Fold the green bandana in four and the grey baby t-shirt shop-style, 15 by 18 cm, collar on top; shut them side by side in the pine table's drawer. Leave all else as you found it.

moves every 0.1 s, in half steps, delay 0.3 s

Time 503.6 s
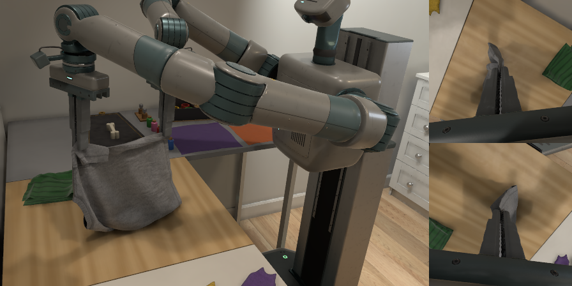C525 R471604501494600497576503434004e461531586 L432594450493600497410495544004e513551425

R446428524502454507500 L534432474502456507500e535446484
R442430521504454508500 L536436476503458505500e537448485
R441432518504454508500 L538438481503458505500
R438434515504454508500 L537440483503458505500
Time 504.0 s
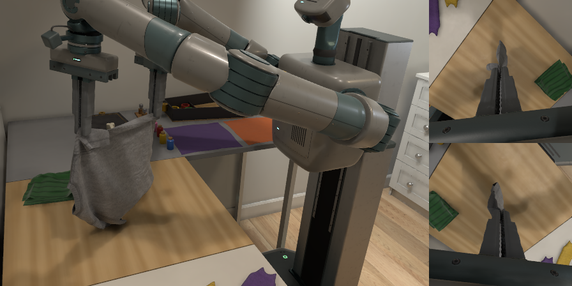C525 R463592505492600496589506455004e462530592 L437583446490599496403492522004e519544421

R439438511504454508500 L538442488502456507500
R441442507504454508500 L535446491502456507500e530462491
R444446504504454508500 L535448495504456506500e535456495
R445450500504452508500 L537452498504458506500e532456498
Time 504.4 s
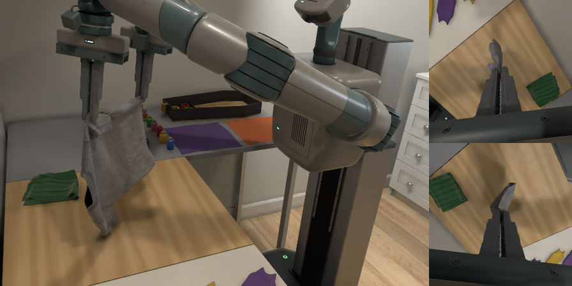C525 R453582507489599495597510479004e462529594 L442574443488599494401488499004e524537419

R443454500504452508500 L536454500504458506500
R442456495504454508500 L537456502504458506500
R441458495506454506500 L538458506504458506500
R440460490506454506500 L540460507504458506500
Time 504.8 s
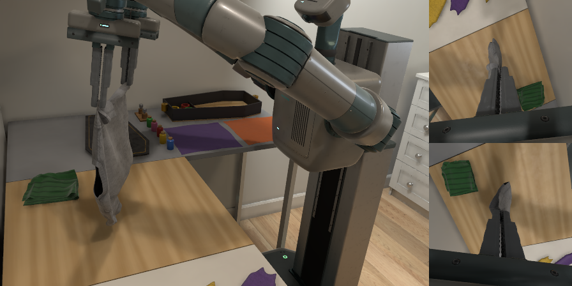C525 R445575507487599494599513501004e462530593 L447567442487599494403486478004e531530417

R442462489506454506500 L539462509505458504500
R451470488504460508500 L535470510505464504500
R461478491504468508500 L528478510505470504500
R477486494 L519486506
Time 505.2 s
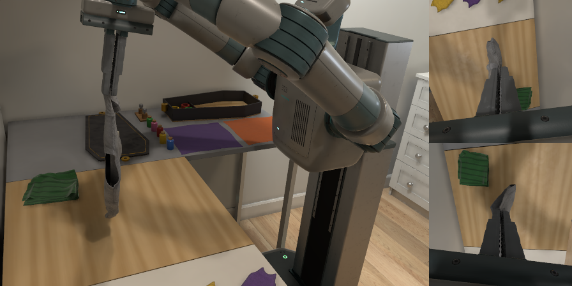C525 R435569506486599494595515526004e462530588 L453561443485599493411483457004e535525416

R488492498501490503500
hold
hold
hold
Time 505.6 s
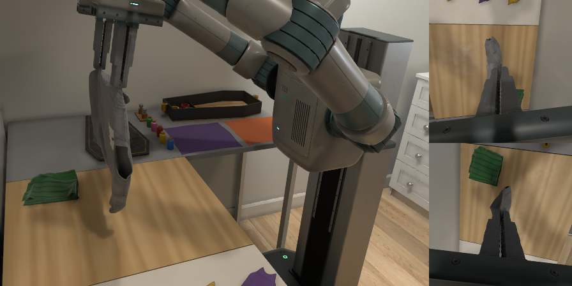C525 R430566505484599493590517540004e462530586 L456558444484599493418483445004e538523415

hold
hold
hold
L501498503
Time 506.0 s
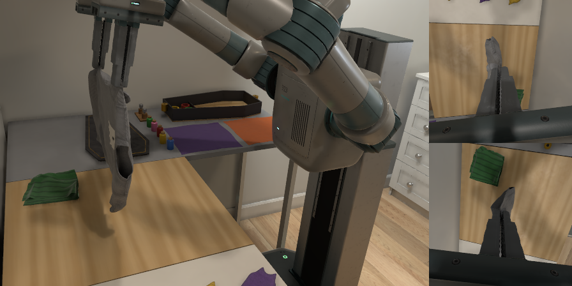C525 R429566505485599493590517540004e462530586 L456558444484599493418483445004e538523415

hold
hold
hold
hold
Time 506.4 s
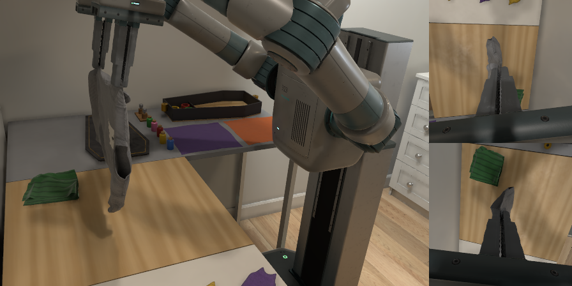C525 R429566505485599493590517540004e462530586 L456558445484599493418483445004e538523415

hold
hold
hold
hold
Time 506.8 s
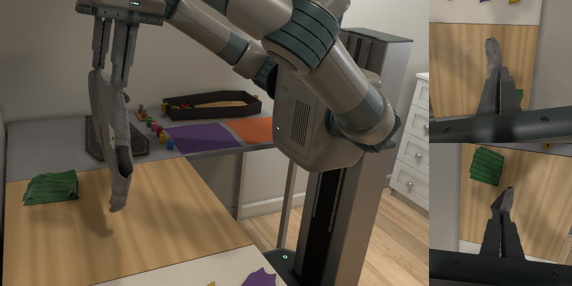C525 R429566505485599493590517540004e462530586 L456558445484599493418483445004e538523415

hold
hold
hold
hold
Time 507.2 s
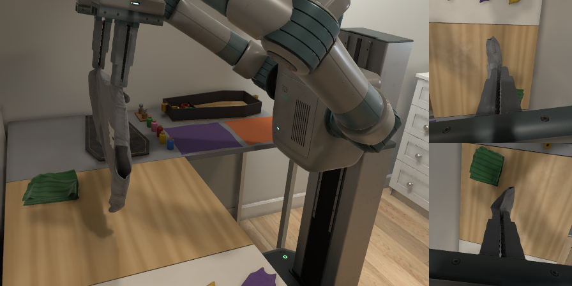C525 R429566505485599493590517540004e462530586 L456558445484599493418483445004e538523415

R509502503 L511498504
R516506508 L518502508
R530512512 L530506517501498498500
R539518517501500498500 L539510522
